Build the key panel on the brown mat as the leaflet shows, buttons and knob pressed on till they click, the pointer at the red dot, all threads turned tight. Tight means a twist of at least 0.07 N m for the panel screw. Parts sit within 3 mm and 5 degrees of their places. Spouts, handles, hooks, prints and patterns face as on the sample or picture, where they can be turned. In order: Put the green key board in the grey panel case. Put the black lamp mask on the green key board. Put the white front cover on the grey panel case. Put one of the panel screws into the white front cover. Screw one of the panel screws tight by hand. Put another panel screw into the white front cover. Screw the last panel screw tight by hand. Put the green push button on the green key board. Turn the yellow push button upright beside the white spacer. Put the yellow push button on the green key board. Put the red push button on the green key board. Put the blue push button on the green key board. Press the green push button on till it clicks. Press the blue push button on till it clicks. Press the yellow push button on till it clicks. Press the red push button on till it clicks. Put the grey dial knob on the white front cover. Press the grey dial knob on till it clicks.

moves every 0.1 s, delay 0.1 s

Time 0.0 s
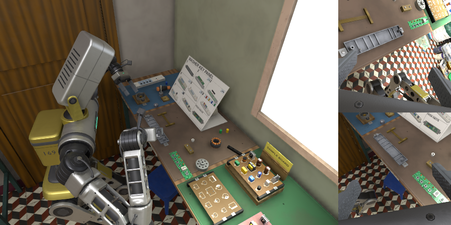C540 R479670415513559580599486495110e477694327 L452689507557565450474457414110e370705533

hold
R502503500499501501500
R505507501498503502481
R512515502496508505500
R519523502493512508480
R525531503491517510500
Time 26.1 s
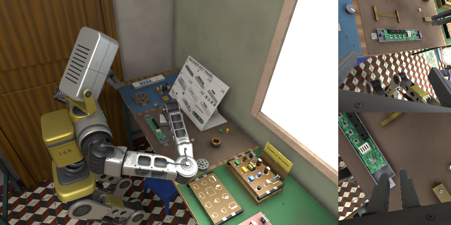C540 R502717467496593537599500511017e515681376 L432689522569565469500457410110e346705524

R510489482498510500500
R514486474498514500500
R519485465498519500500
R522485460498522500500
R523487458498524500500
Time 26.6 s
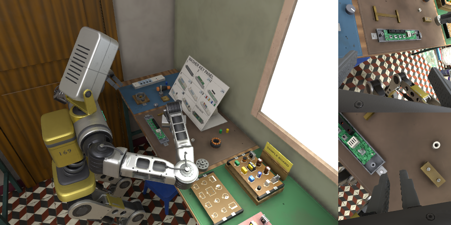C540 R508711456504594535599500490017e514678367 L432689522569565469499457410110e346705524

R524489457499524499500
R525492456499524499500
R525494455500524498500
R524496455501525498500
R524498455502525498500
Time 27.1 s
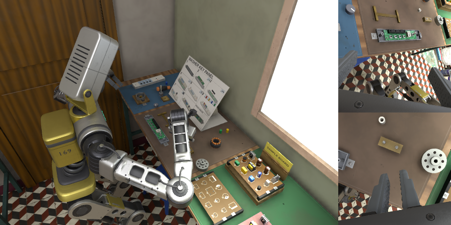C540 R521705432520594529586498448017e509674347 L432689522569565469499457410110e346705524

R524501456503524498500
R524504457503523497500
R522506461503521497500
R518507466503518497500
R513507476503513498500
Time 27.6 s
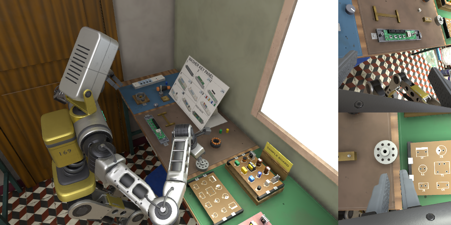C540 R533706409535591522556499417017e497672329 L432689522569565469499457410110e346705524

R507505486502507499500
R503503494
R501501499500501500500
hold
hold
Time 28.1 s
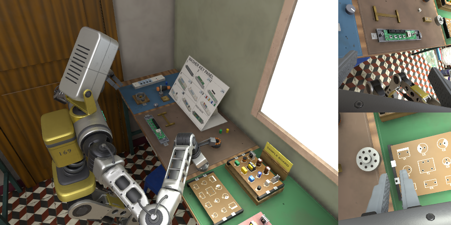C540 R537709402539590520544500410017e492672324 L432689522569565469500457410110e346705524

R500500500
L501500501
L502500504499500499500
L505499507499499498500e505503502
L508499511498499498500e508505505
L511500515497498497500e511505506
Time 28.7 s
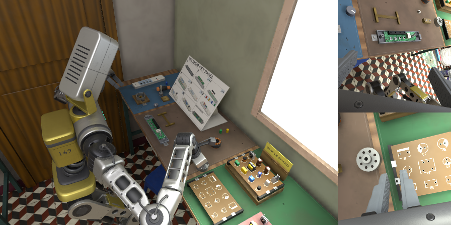C540 R537709402539590520544500410017e492672324 L433689524570564468499456410110e347705525

L513501519497498497500e512506507
L516502522497498497500e515506508
R500500500 L519503524496498497500e517505510
L522505527496497497500e519505510
L525507529497497498500e522505511
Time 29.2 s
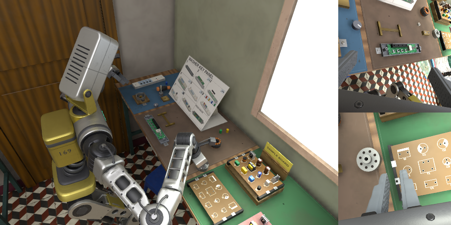C540 R537708402539590520544500410017e492672324 L441689534574558467500451413110e354708529

L528510531497497499500e523504512
L529513532497497500500e525502513
L531516532498496501500e525500513
L532518532500496503500e526498514
L532521532501496505500e527495514
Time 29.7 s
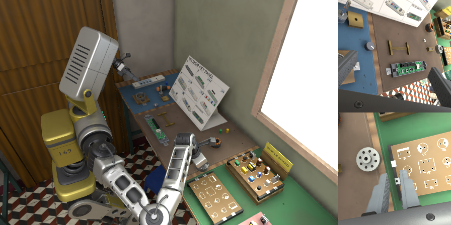C540 R537709402539590520544500410017e492672324 L456695550576556467504446416110e367709536

L531523533502496506500e527493513
L529524533503496507500e526491513
L525525533504495508500
L521524534506495510500
L517523535507495511500
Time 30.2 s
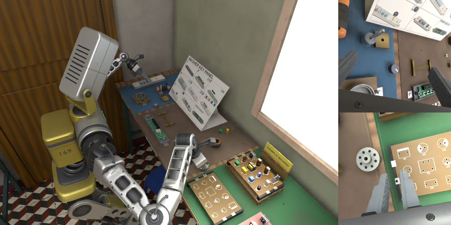C540 R537709402539590520544500410017e492672324 L472708567571565474515450415110e381705543

L512522537508495511500e520483510
L506521537509494511500e516481510
L500517538510494511500e513481509
L496514538510494511500e513482508
L492511537509494511500e512482507
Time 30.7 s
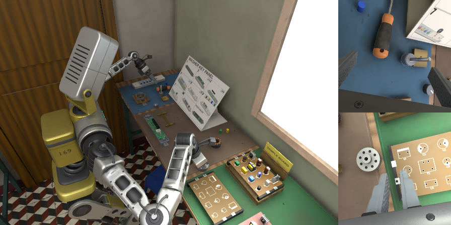C540 R537709402539590520544500410017e492672324 L477719586558581491532468411110e392696548

L488508535509495511500e510483506
L485505533509495510500e508485505
L484502531508495509500e506486504
L485500527507495508500e505487503
L486500522506496507500e504490502
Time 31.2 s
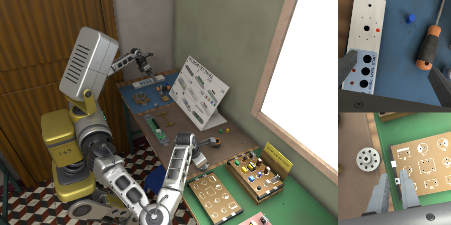C540 R537709402539590520544500410017e492672324 L471723605541590509544489411110e397687551

L488499517504497505500e502492501
L491499513503498503500e501494501
L494499508502498502500
hold
L499500501
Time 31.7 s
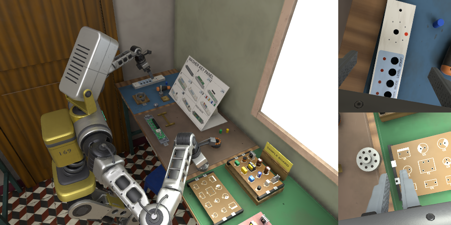C540 R537709402539590520544500410017e492672324 L465722613533593518550499413110e398683552

hold
hold
L501504500500500500493
L501509500500500500474
L500517500
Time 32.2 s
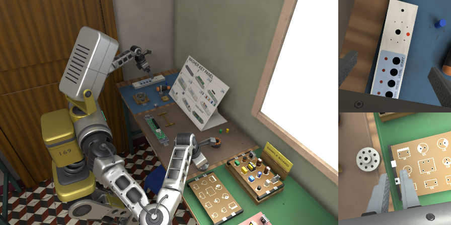C540 R537709402539590520544500410017e492672324 L465723614533593519550500413110e398683552

L500522500500500500485
L500523500
L500522500
L500518500
L500513500
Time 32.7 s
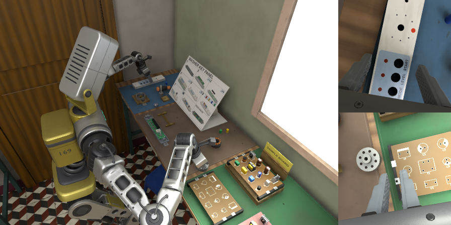C540 R537709402539590520544500410017e492672324 L465733614533593519550500413069e398687551

L500509500
L500506500
hold
hold
hold
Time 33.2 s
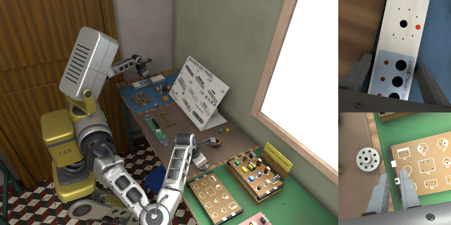C540 R537709402539590520544500410017e492672324 L465738614533593519550500413069e398688550

L500500500500500500460
L500500500500500500460
L500500500500500500460
L500500500500500500490
L500500500500500500490
L500500500500500500490
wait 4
L500497500
L500493500
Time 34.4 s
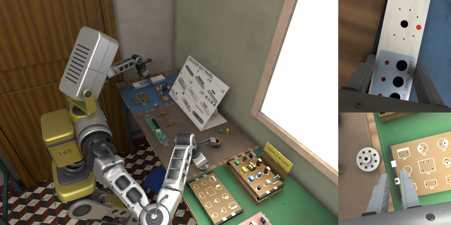C540 R537709402539590520544500410017e492672324 L465738614533593519550500413056e398688550

L501486499500501500500
L501479496500502501500
L503470489500504501500
L505464481500507502500
L508462471500511503500
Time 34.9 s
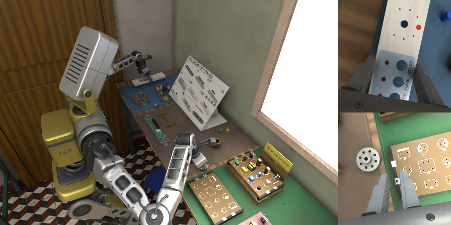C540 R537709402539590520544500410017e492672324 L466729611532593518547500412056e397685551

L511464464500515504500
L512467458499517504500
L513470454499518503500
L514474452499519503500
L515477451499520503500
